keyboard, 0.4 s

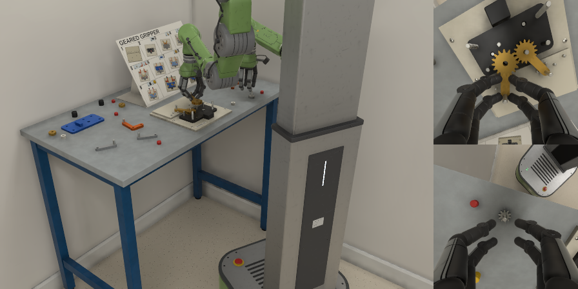R 132 721 1857, 0 100 0, -35 0 -94, 31, tips 19 -23 147, 18 23 147, -18 23 147, -18 -23 146. L -106 717 1732, 0 100 -1, -90 0 -44, 9, tips 19 11 146, 18 -14 146, -18 -13 146, -18 11 146. Base. Camera 776, 0 48 88, 100 1 0

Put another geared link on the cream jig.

L> a1 x9 index 1 0 0 middle 1 -1 1 ring 1 1 1
